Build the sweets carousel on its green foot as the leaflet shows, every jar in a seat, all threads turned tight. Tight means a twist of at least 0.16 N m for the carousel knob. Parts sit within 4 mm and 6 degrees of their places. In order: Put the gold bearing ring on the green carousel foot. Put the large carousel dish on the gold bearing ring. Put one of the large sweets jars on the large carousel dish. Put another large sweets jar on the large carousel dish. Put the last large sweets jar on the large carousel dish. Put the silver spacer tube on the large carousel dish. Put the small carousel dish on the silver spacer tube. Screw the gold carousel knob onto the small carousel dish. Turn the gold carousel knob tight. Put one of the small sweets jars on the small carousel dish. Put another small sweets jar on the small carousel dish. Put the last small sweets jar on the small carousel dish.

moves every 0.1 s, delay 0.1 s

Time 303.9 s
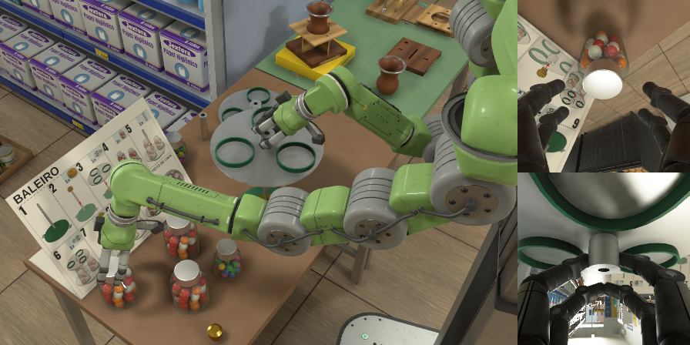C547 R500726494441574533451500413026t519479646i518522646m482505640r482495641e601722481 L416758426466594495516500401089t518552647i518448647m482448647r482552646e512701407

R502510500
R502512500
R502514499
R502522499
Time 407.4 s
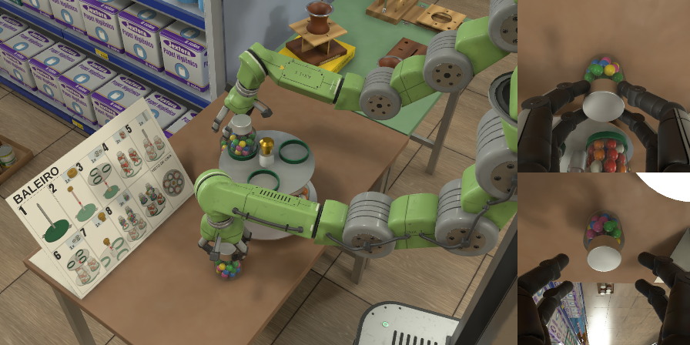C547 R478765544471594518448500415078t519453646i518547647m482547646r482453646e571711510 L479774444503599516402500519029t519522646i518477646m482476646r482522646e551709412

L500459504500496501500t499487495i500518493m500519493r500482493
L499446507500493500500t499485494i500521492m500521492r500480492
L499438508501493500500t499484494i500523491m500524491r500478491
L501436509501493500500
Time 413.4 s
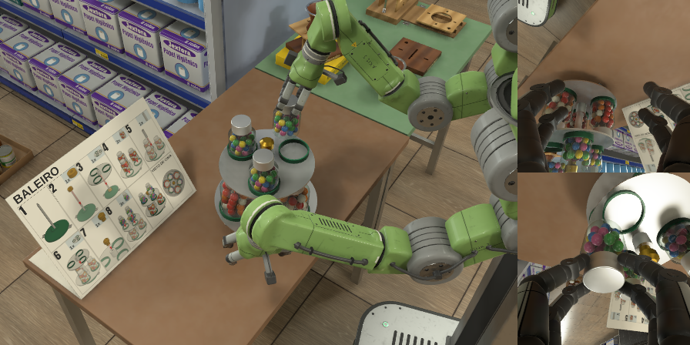C547 R517719508467594507479500402030t519477646i518523646m482523646r482477646e595708497 L496746425491590543402500479090t518553647i518447647m482447647r482552647e576711399

R512509478
R506505490500499500500
hold
hold
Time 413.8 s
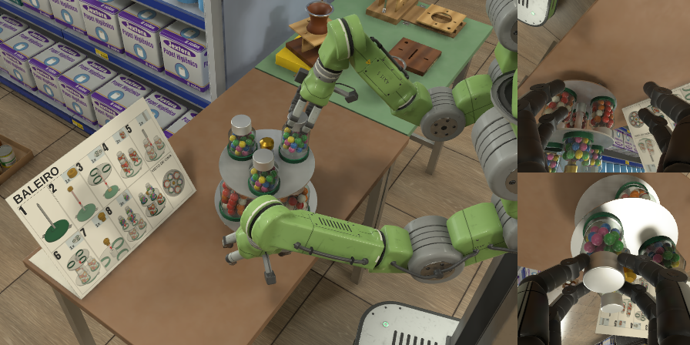C547 R521722500466594507480500402030t519477646i518523646m482523646r482477646e601712494 L496747425491590543402500479090t518553647i518447647m482447647r482552647e576710399

hold
hold
hold
hold
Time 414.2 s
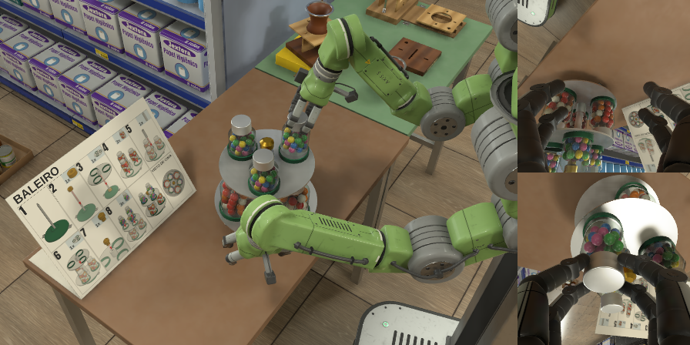C547 R521722500467594507480500402030t519477646i518523646m482523646r482477646e601712494 L496747425491590543402500479090t518553647i518447647m482447647r482552647e576710399

L501499500
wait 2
R501502500
R501505501
R501507501
R501508500e503504500
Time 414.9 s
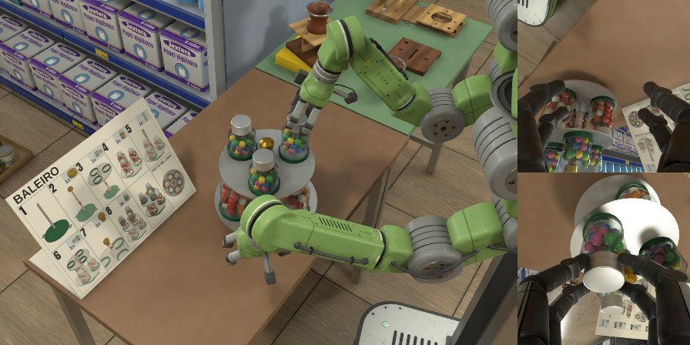C547 R520723500467594507480500402030t519477646i518523646m482523646r482477646e601713494 L496746425491590543402500479090t518553647i518447647m482447647r482552647e576710399

R501509500e505503500
R502509500e505502500
R502505500i501477491m501479493r501523491
hold
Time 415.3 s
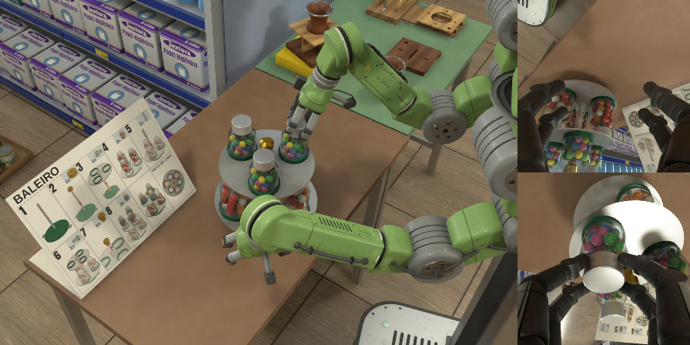C547 R520727500467594507480500402030t519477646i518523646m482523646r482477646e603715494 L496747425491590543402500479090t518553647i518447647m482447647r482552647e576710399

hold
Ri501477491m501478492r501523491 L501499500
R501501500t499512496i501482494m501483495r501518494
Rt500504499i500494499m500494499r500506499
R501500500500501500500t500499500i500501500m500501500r500499500
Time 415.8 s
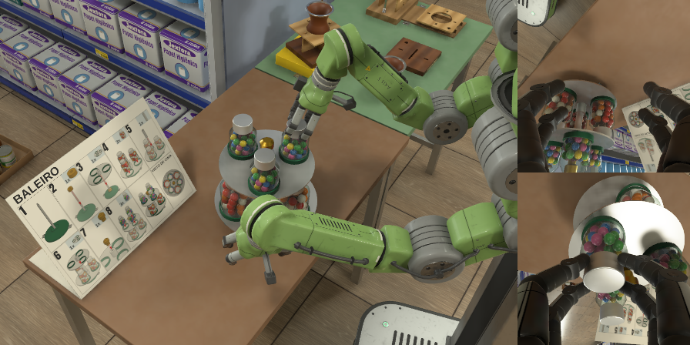C547 R520728500467594507480500402030t519478646i518523646m482523646r482478646e603715494 L496746425491590543402500479090t518553647i518447647m482447647r482552647e576710399

R501500501500500500500t500499500i500501500m500501500r500499500
R501500501t500498500i500502500m500501500r500498500
Rt500498500i500502500m500502500r500498500
R501498500t500494500i500505500m500505500r500494500
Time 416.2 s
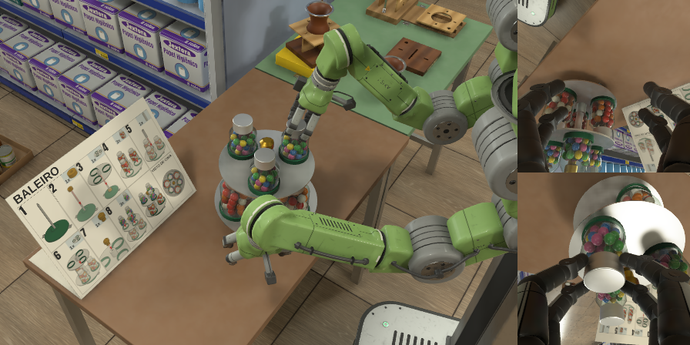C547 R520728500467594507480500402034t519476646i518526646m482525646r482475646e603715494 L496746425491590543402500479090t518553647i518447647m482447647r482552647e576710399

R502489500t500487500i500512500m500513500r500488500
R502480501t500484500i500516500m500518499r500484500
R503475505t500482500i500518500m500519500r500481500
R504476512499499499500t500483500i500517500m500517500r500482500
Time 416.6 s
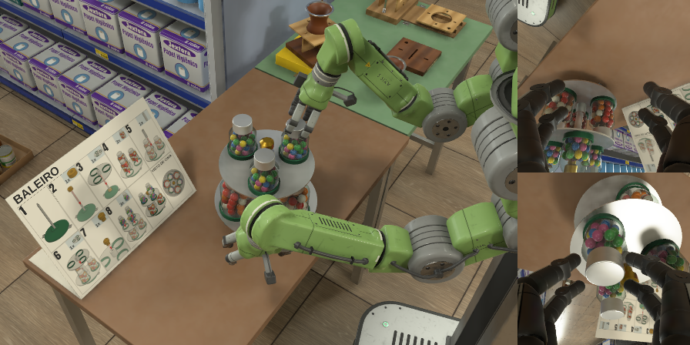C547 R520724500467594507480500402056t519464646i518536647m482536646r482465647e602712494 L496746425491590543402500479090t518553647i518447647m482447647r482552647e576710399

R506480526499499498500i500512500
R510487540500499498500
R513495552500499498500
R514503557500499498500
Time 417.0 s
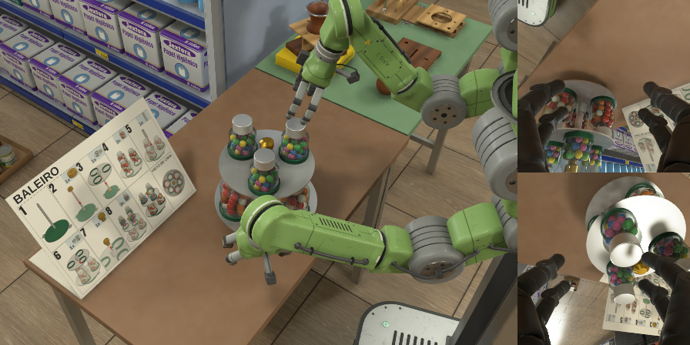C547 R523716510469595505482499402088t519447646i518552647m482552647r482448647e601705497 L496746425491590543402500479090t518553647i518447647m482447647r482552647e576710399

R515512557500499498500r500499500
R516520554
R515524549
R514524543501502501500
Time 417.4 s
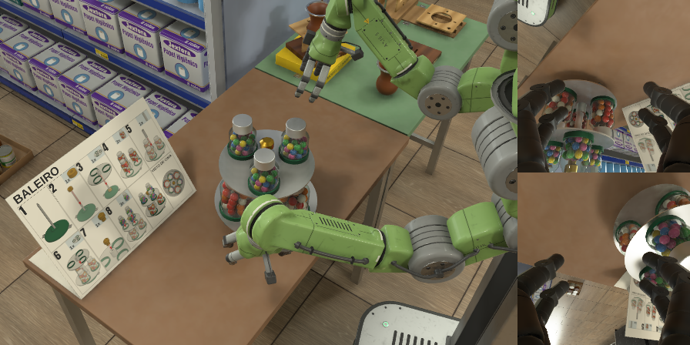C547 R529720534471596504484499401090t519447646i518553647m482552647r482447647e603706504 L496746425491590543402500479090t518553647i518447647m482447647r482552647e576710399

R511520532
R508513521
R504506510
hold
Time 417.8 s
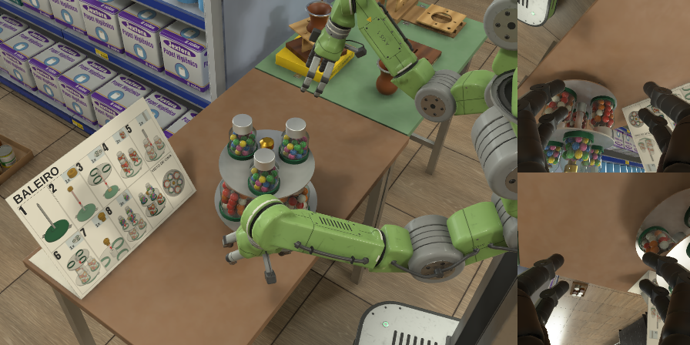C547 R533729549470595504482499402090t519447646i518553647m482552647r482447647e604711508 L496746425491590543402500479090t518553647i518447647m482447647r482552647e576710399

R501500499
hold
hold
R501499500
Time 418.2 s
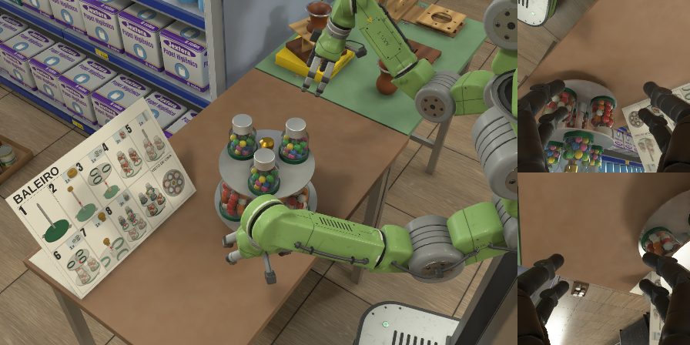C547 R534730550470595505482500402090t519447646i518553647m482552647r482447647e604712508 L496746425491590543402500479090t518553647i518447647m482447647r482552647e576710399

hold
hold
hold
hold
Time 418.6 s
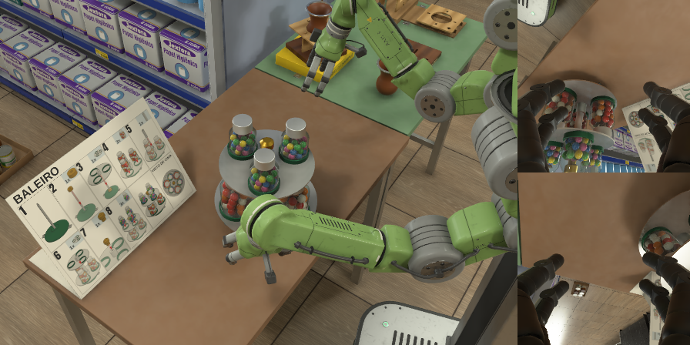C547 R534730550471595505482500402090t519447646i518553647m482552647r482447647e604712508 L496746425491590543402500479090t518553647i518447647m482447647r482552647e576710399

hold
hold
hold
hold
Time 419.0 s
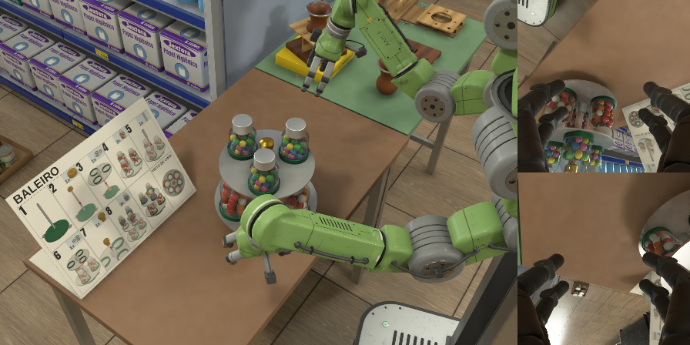C547 R534730550470595505482500402090t519447646i518553647m482552647r482447647e604712508 L496746425491590543402500479090t518553647i518447647m482447647r482552647e576710399

done
